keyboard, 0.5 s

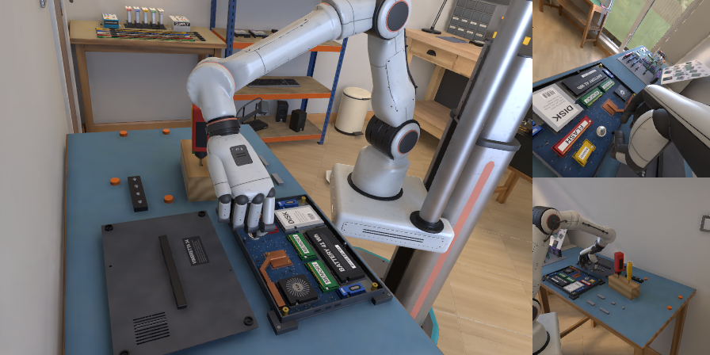R 22 493 599, 1 100 1, 54 0 -84, 7, tips 25 46 154, 25 88 156, 9 61 101, -14 58 89, -31 56 80. Base. Camera 1345, 7 52 85, 99 -13 0

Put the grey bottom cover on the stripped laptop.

> a36 r33 s40 e29 z3 middle 0 0 2 ring 0 -1 4 little 0 0 2
